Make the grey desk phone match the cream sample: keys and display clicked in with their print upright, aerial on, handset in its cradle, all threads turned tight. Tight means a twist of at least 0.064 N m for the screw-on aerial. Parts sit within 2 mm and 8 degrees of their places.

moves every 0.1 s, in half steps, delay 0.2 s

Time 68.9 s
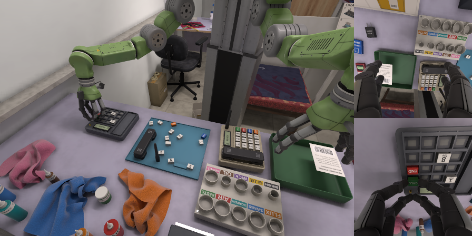C543 R405631396491597476594500467017t518484647i518517646m482505646r482494646e475566453 L583592316500600500403500523126t518574647i518426647m482426647r482574647e585552390

Rt500498499i500502499m500502499r500498499
R501496501t500497500i500502500m500503500r500498500
R501484501t500492500i500508500m500512500r500487500
R503474500499500499500m500516500r500485500
R517476494495498490500t500497500i500504500r500488500
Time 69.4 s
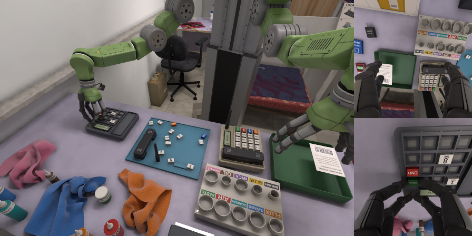C543 R405633396491597476594500467023t518481646i518520646m482508646r482491646e475567453 L583592316500600500403500523126t518574647i518426647m482426647r482574647e585552390

R532488489494496480500i500499500
R528498491494496483500
R513506495
R503520500
R501530501
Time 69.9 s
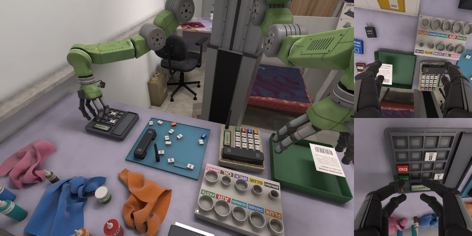C543 R409629394500596472595491469034t518476647i518525646m482523646r482477646e474565453 L583592316500600500403500523126t518574647i518426647m482426647r482574647e585552390

R503528503
R507526501
Rt500496502
Rt500495503
R510518501t500497502i500498500m500498500r500502500
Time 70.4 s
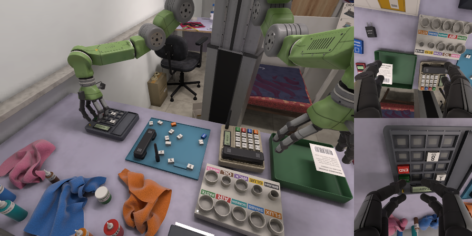C543 R409631394499596472595492469029t518479645i518524646m482524646r482477647e474565452 L583592316500600499403500523126t518574647i518426647m482426647r482574647e585552390

R523490499500500494500i500497499m500496499r500504499
R541460495503502494500t500502500i500492498m500491498r500509498
R572452485507510496500t500509498i500487496m500487496r500513496
R606464479514516497500t500509498i500488497m500488497r500512497
R627486477518518495500t500498501i500505502m500506502r500494502
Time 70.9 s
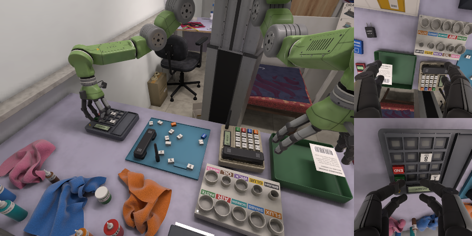C543 R412628393501597474595491469028t518477646i518521645m482520646r482481646e476566453 L583592316500600500403500523126t518574647i518426647m482426647r482574647e585552390

R628494475520518494500
R625500473518520492500
R622504473518520492500t500498501
R624506474520518491500
R625508475520518491500
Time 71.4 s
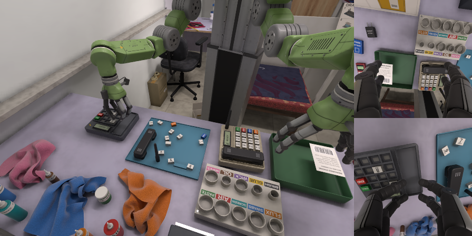C543 R438623388501599487589493455024t518480646i518520646m482519646r482481646e491568454 L583592316500600500403500523126t518574647i518426647m482426647r482574647e585552390

R625508475518518490500
R625512475518518490500
R622512475518518490500
R621516474517518488500
R620524476517518488500
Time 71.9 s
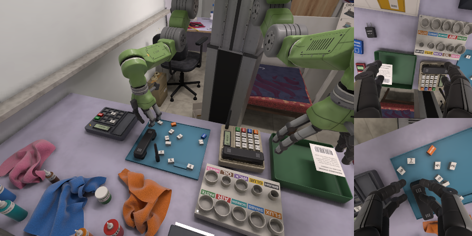C543 R473626382507600504579497439027t518478647i518521646m482521646r482479646e498568450 L583592316500600500403500523126t518574647i518426647m482426647r482574647e585552390

R613530477515516487500e519498463
R586534485511512491500
R555534491507508493500
R524522498
R507508501500502497500
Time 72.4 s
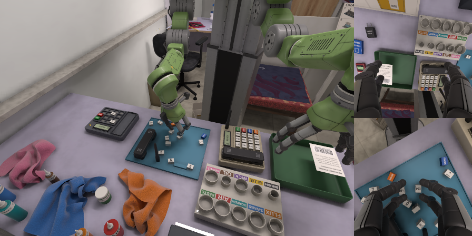C543 R502632376517597517569501428027t518479647i518522646m482521646r482479646e503568442 L583592315500600500403500523126t518574647i518426647m482426647r482574647e585551390

R499500501
hold
R500502503t500503500i500498500m500498500r500502500
R500512503499502499500t500505500i500496500m500495500r500505500
R499524501t500505500i500496500
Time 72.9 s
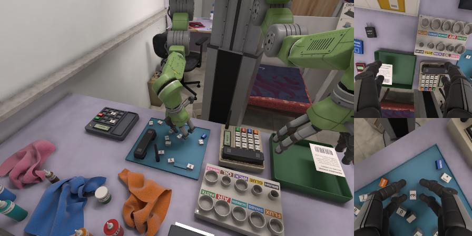C543 R505635375519597518568501427027t518479647i518522646m482521646r482479646e504569440 L583592316500600500403500523126t518574647i518426647m482426647r482574647e585551390

R497520503t500505500i500496500m500495500r500505500
Rt500505500i500496500m500495500r500505500
R499498501t500505500i500496500m500495500r500505500
Rt500505500i500496500m500499500r500501500
Rt500505500i500496500m500500499r500500499
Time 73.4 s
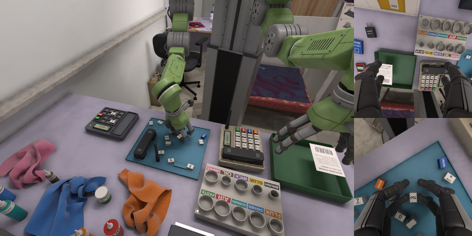C543 R505639375520596518567500426015t518486647i518516646m482515647r482485647e503570440 L583592316500600500403500523126t518574647i518426647m482426647r482574647e585551390

Rt500505500i500496500m500500499r500500499
Rt500505500i500496500
Ri500496500
Ri500496500
Ri500495500
